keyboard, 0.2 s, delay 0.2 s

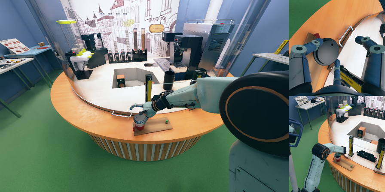R -41 483 418, -67 71 22, -6 -35 93, 88, tips 0 -49 147, 51 30 146, -41 25 147. Base. Camera 612, 0 62 79, 100 0 0

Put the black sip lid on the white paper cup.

> r1 z7 thumb 0 -4 0 index 4 2 0 middle -4 3 0
